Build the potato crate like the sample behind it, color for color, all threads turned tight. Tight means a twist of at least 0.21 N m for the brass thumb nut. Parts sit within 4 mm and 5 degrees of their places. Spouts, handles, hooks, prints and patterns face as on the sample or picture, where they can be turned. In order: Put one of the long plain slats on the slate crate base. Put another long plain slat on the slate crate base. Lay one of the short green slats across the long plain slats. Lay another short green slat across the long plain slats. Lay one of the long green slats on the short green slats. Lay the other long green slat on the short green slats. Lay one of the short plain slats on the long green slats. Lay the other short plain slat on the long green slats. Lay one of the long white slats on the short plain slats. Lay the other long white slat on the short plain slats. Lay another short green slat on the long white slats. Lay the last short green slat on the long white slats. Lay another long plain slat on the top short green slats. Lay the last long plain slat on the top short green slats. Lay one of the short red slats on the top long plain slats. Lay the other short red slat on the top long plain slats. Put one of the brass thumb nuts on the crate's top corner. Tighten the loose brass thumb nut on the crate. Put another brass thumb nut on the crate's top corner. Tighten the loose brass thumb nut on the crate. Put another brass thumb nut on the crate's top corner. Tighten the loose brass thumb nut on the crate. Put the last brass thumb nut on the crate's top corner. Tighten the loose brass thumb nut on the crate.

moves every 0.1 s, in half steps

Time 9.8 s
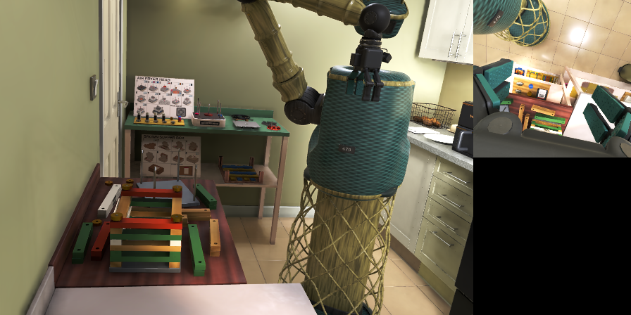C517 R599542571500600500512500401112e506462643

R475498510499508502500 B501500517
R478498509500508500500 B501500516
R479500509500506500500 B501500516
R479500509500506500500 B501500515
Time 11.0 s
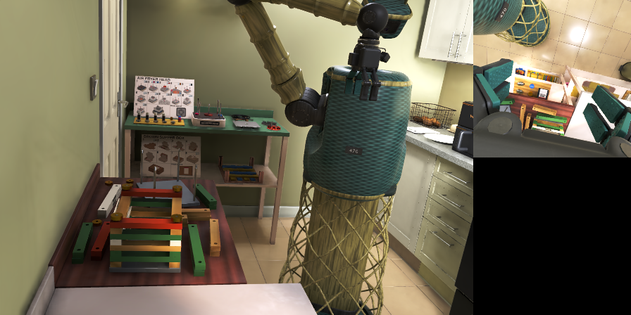C517 R598541571500600500511500401112e500465638

R487500506499504502500 B500500509
R489500507500504500500 B501500508
R490500505 B501500507
R489500502500504500500 B500500507
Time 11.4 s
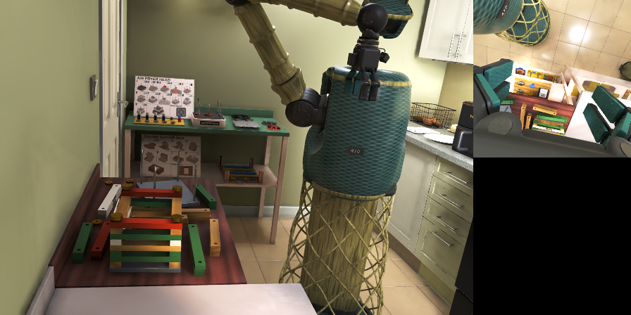C517 R597542571500600500511500401112e498466637

R490500503 B500500506
R493498506500502500500 B500500505
R494500504500502500500 B500500504
R493500502 B500500504
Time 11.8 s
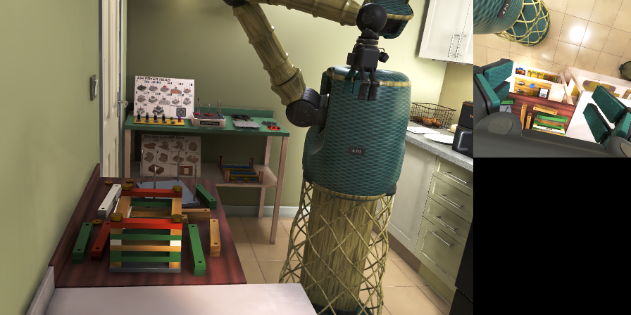C517 R597542572500600500510500401112e497467636

R495500502500502500500
R497500501 B500500502
R497500501500502500500
R497500501
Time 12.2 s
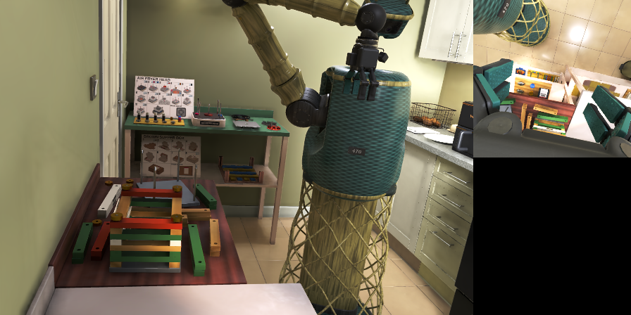C517 R596542572500600500509500400112e497467636

R497500501
hold
hold
hold
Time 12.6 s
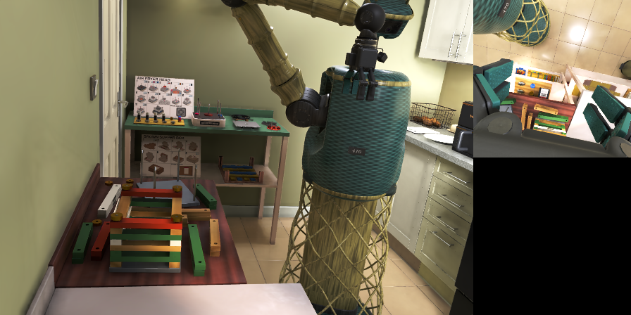C517 R596542572500600500509500400112e496467637

R491500501500500500460e486512497
R478502500500500500460e467530492
R454514502501498498460e437558485
R433530503501498496460e415584487
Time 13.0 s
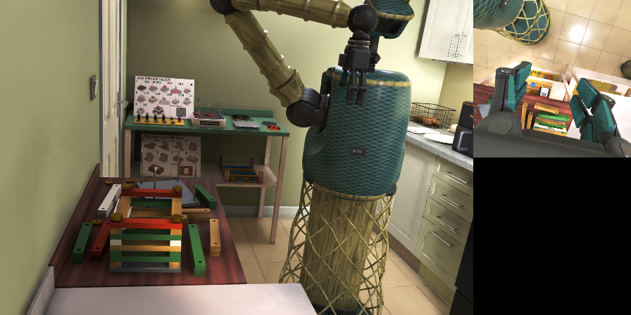C517 R589544572501600500510500401072e489474635

R414540502501500496464e410590507
R405544503501498498500
R406546505499498497500
R406548505501498498500
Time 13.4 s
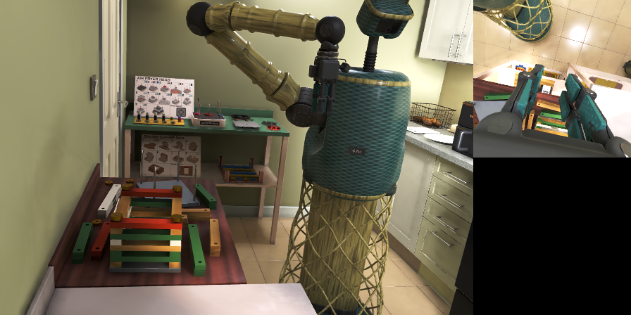C517 R568554574504600500511500401036e470493641

R403546502501498498500
R401546502501498498500
R402546504501498498500
R404546505501498498500
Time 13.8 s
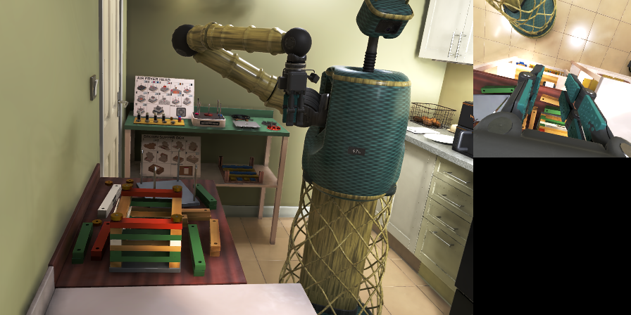C517 R547564575507600501513500401036e456513654

R404546505501498498500
R402546504501498498500
R401546503501498498500
R403546502501498498500
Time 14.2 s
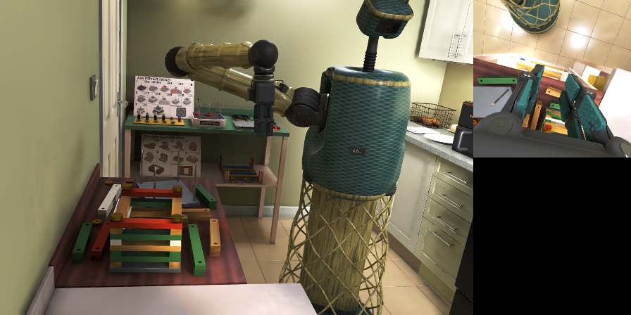C517 R525575576510599502514500401036e448534668

R405546503501498498500
R405544503501498498500
R403544502
R401546503500498500500
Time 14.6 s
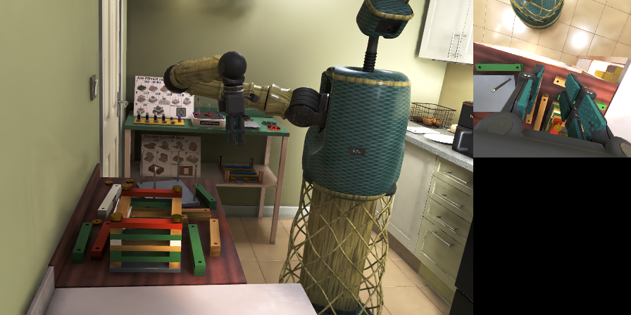C517 R503585577513599502515500401036e446552680

R403546502501498498500
R403546502501498498500
R403546502501498498500
R405544503501498498500
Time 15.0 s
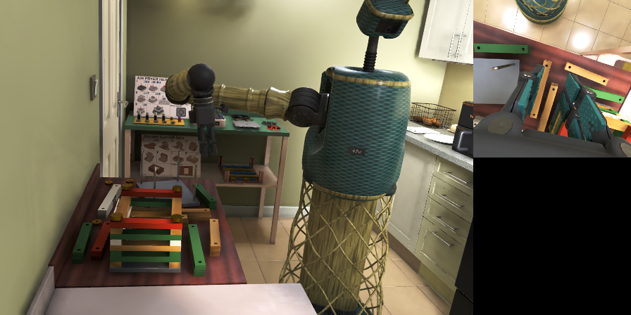C517 R482596578516599503517500401036e446566690

R418536501
R434530501500498500500
R453520500
R470512500
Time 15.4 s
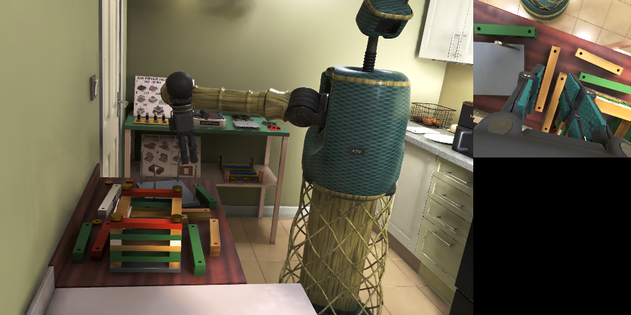C517 R468603579518598503518500402036e447572694

R484504498
R492502499
hold
R501498498500500500500
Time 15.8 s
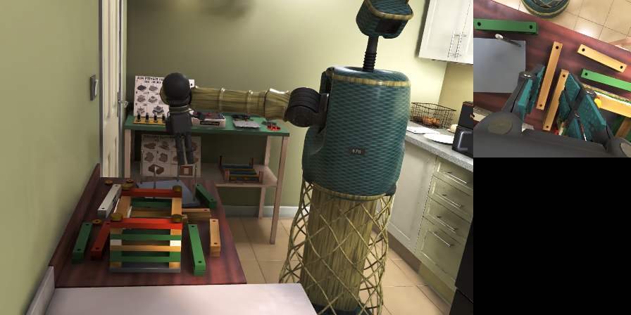C517 R467603579517599503518500402036e447572694

hold
hold
R502512501
R504528501
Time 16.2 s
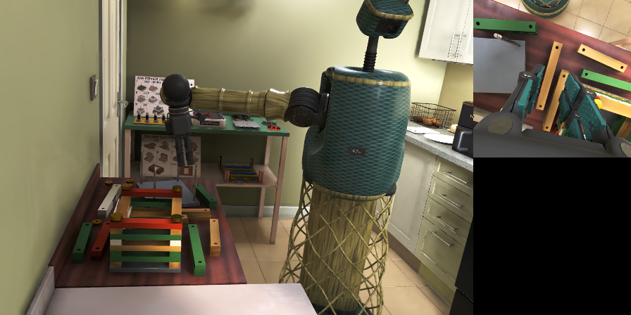C517 R467605579517598503518500402036e447573694

R506550500
R507568498
R506586500
R508598501
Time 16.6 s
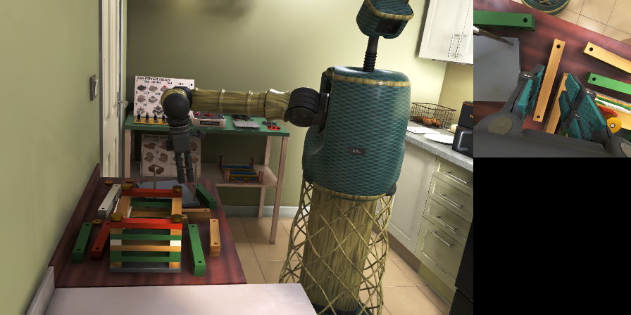C517 R468619579517598504518500402036e448575696

R508602501
R507594498
R505582498
R504566500
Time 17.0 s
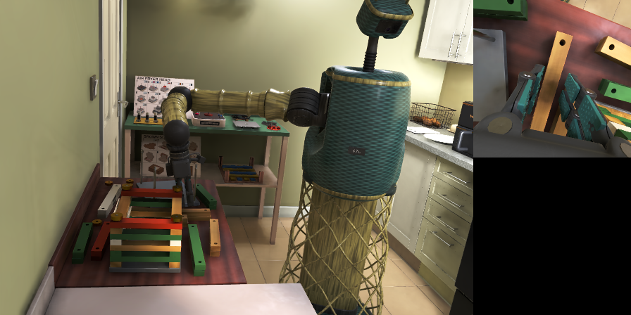C517 R469642579517598504518501402036e448576696

R502546501
R501530503
R502518501
R503510499
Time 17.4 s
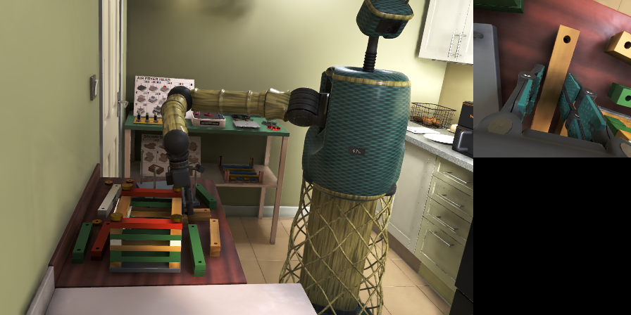C517 R469648579517598503518500402036e448576696

hold
R500500500500498500500
R500498500500498500464
hold
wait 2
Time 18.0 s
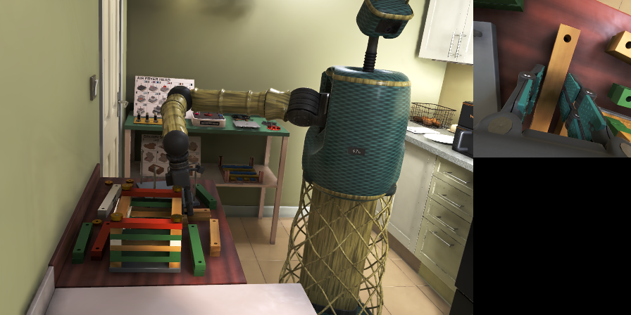C517 R469649579517598504519500402036e448575696

hold
hold
hold
hold
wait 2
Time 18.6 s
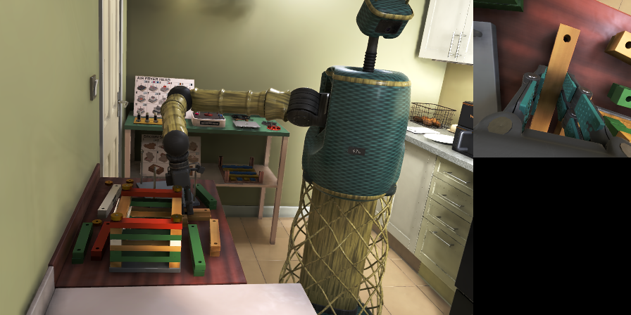C517 R469649579517598504519500402028e448575696

R502486501
R502468501
R502446501500502500500
R501426503500504500500
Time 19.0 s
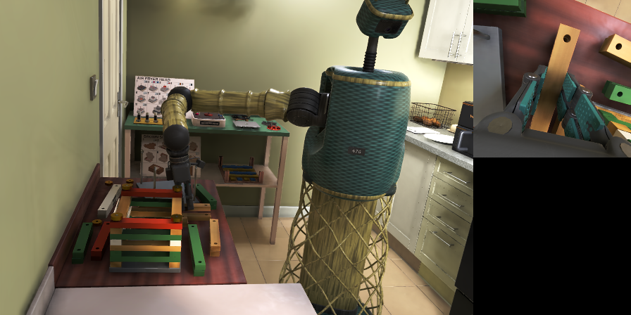C517 R469642579517598503518500402028e448576697

R497408507500508500500
R492398510502514501500
R488400515502522501500
R483406522500528500500
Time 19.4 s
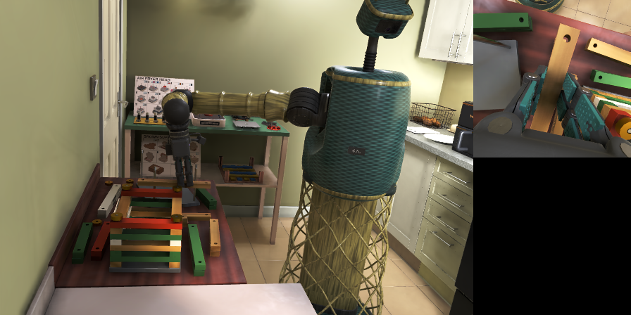C517 R467621581517599501507500400028e449579700

R480424525500534500500
R477446528502536501500
R477462528503536499500e509518522
R476474530501538498500
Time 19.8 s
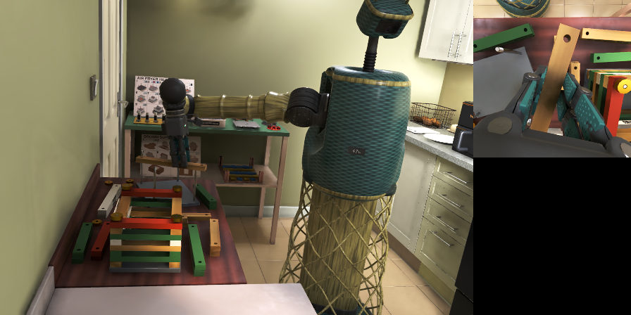C517 R462608587517598496481500402028e451585705

R475482531500538500500
R473484533501536503500
R472490534502536501500
R472494534500536500500
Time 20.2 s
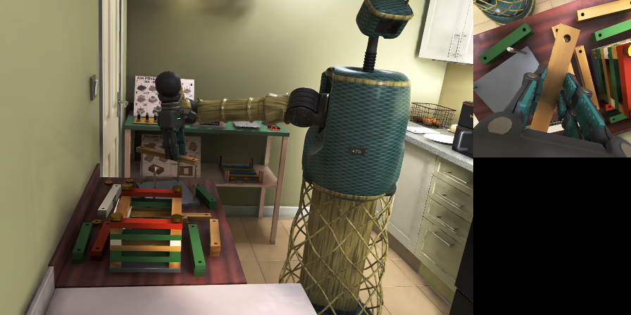C517 R456605595516598492454500411028e455592711

R472498534500536500500e517516534
R471498536502536501500e517504540
R471502536502538501500e518500543
R471502536499538502500e519504539
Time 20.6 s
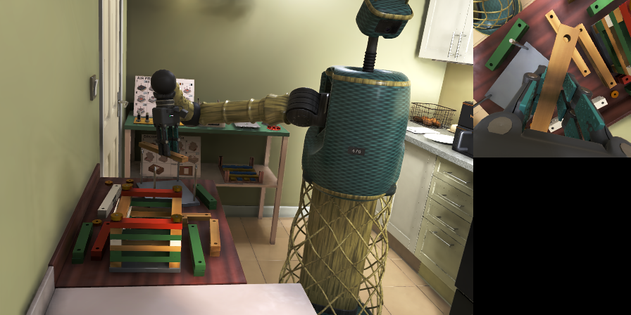C517 R449605603513598488431500428028e459595719

R471504538499536502500e521508540
R471504536500534500500e521500542
R475504531502532501500e517498534
R479504526502526501500e514506525
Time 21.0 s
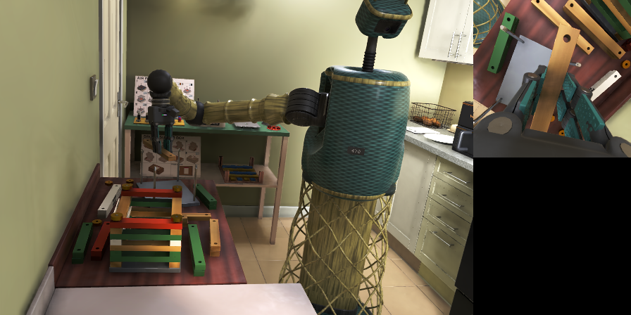C517 R442606611509598485414500449028e463595727

R487502519500520500500e512504519
R493500512499514502500e509494516
R497500507501508503500e505488515
R500500504e502488507
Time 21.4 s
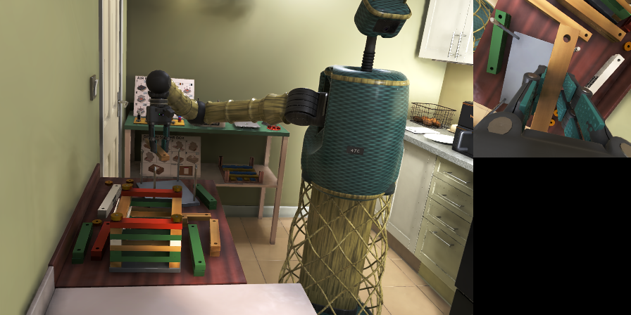C517 R439607614507598484409500459028e465595731

Re502492507
R504498500500500500500
hold
hold
hold
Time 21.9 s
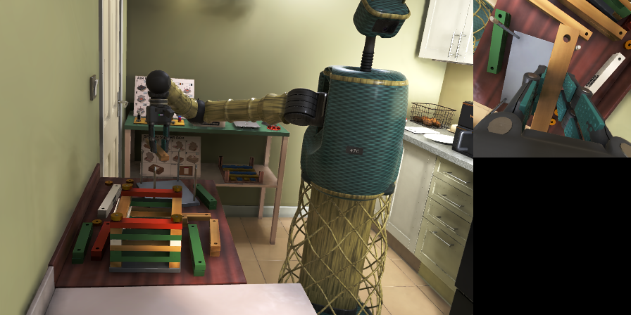C517 R439607614507598484409500459028e465593732

hold
R505498498
R505498498
hold
hold
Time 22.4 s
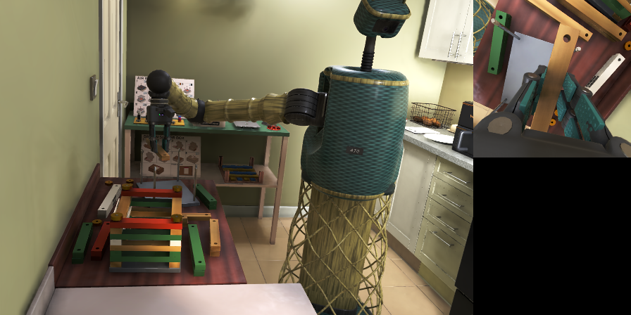C517 R440607614507598484409500459028e465593731

hold
R493504495
R482506491
R473510488
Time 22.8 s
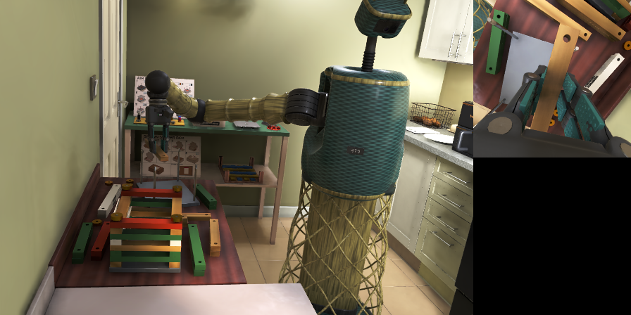C517 R438607613507598484409500459028e464593731

R469512486
R476518489
R488520493
R494520498
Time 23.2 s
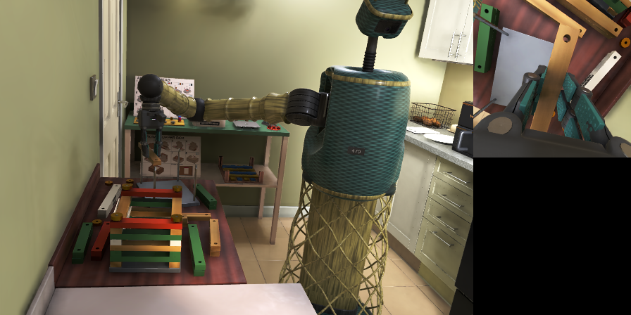C517 R433611611507598484409500459028e463592729

R500518500
R503514499
R504508500
hold
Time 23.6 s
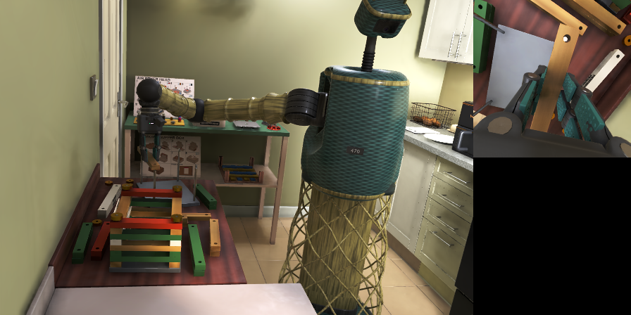C517 R432615611507598484409500459028e464592730

hold
hold
hold
hold
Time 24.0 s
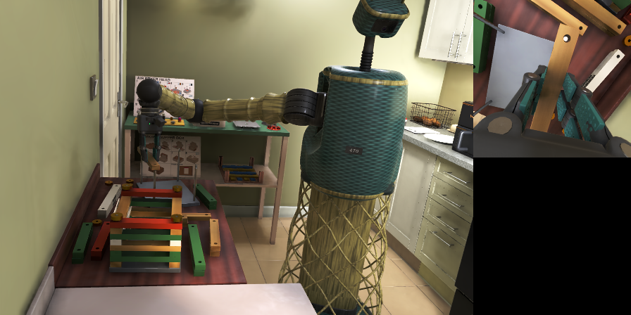C517 R432615611507598484409500459028e464592730

R507496498
hold
hold
hold
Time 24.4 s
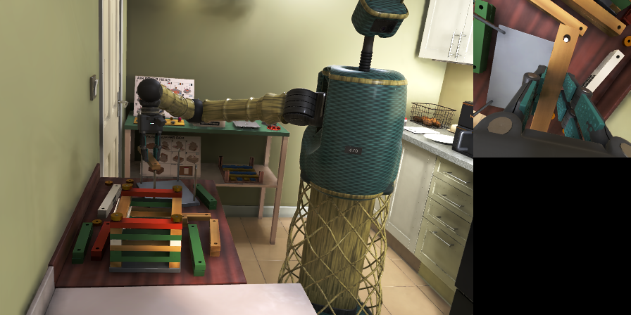C517 R433615611507598484409500459028e464592730

R503502497505500498500
R502506494510502495500
R500518496
R501528498
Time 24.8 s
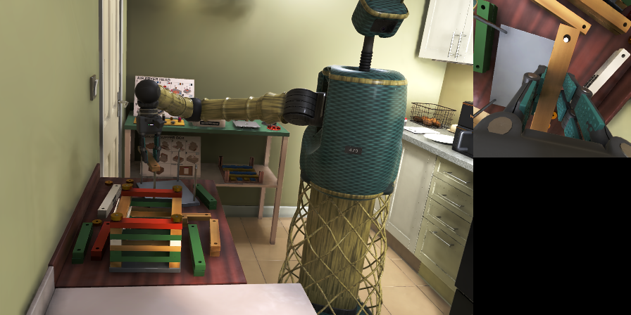C517 R432616610509599489408504460028e462590728

R504538501495500502500
R506544502492500505500
R506552502
R504560501497500501500
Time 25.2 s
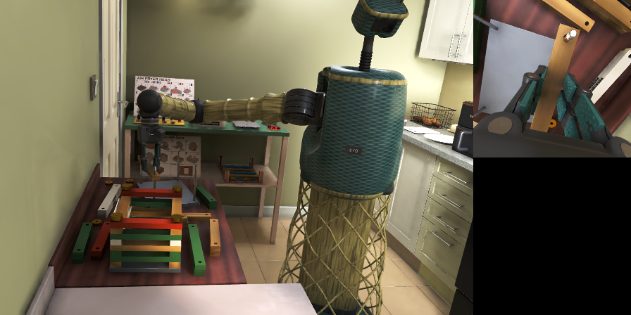C517 R433626611507599485408500460028e465593732

R502570501
R502576501
R502568501
R503554499
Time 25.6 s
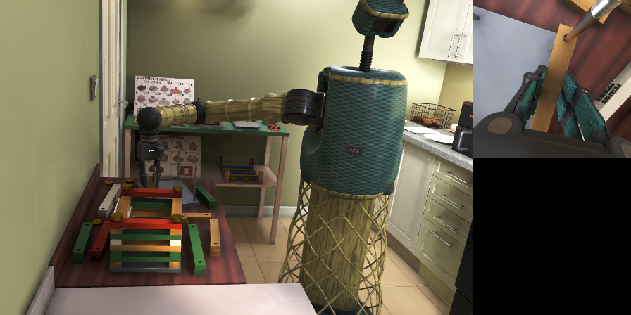C517 R433641611507598484408500460028e467595734

R503538499
R502524501
R502516501
R503510499
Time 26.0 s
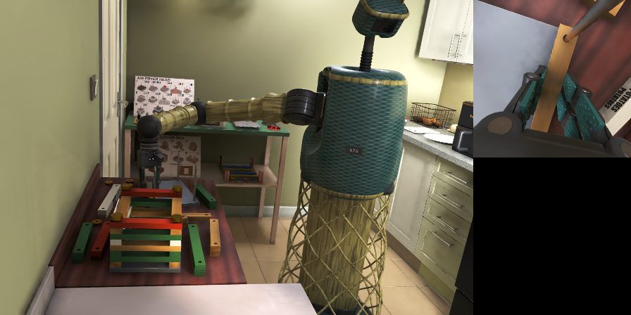C517 R433648611507598484409500460028e467595734

R503504499
hold
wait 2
R502500501
R499502502
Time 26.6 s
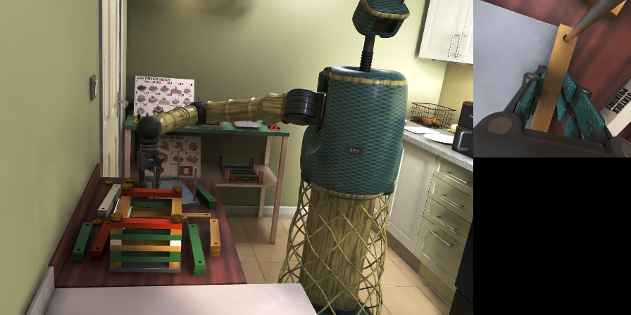C517 R433648611507598484409500460028e467595734

hold
R500502500
hold
hold
